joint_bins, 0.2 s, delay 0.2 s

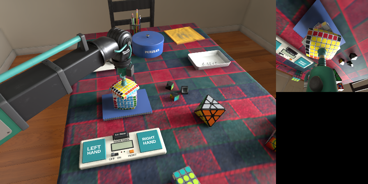R joints 51 93 111 104 0 -93 65, 484 -542 873, 0 0 -100, 90 -44 0, 40. Torso joints 525. Camera -63 -513 1336, 72 -11 -68, -18 -98 -3

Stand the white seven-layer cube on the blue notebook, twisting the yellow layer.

128 134 120 120 129 149 128 255 128
